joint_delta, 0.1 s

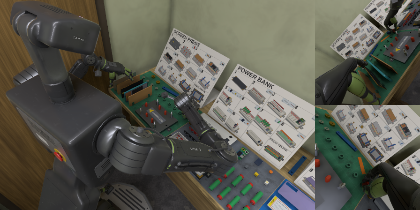R joints 53 37 -73 100 29 -68 61, 527 -129 32, 1 0 -100, 100 9 1, 4, tips 15 35 124, 24 53 125, 6 55 125, -10 40 65, -21 40 59. L joints 9 31 3 123 49 -83 -15, 446 242 120, 16 -4 -99, -81 56 -15, 96, tips 15 12 123, 23 -106 124, 6 -106 125, -10 -40 66, -21 -39 60. Torso joints 459. Base. Camera -160 -441 862, 56 41 -72, 60 -80 1

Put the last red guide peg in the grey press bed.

R503502503506504494499496t501511496i498495498m500495498r500500497l501500497 Lt500500500i499500500m500500500r500500500l500500500 B500500500
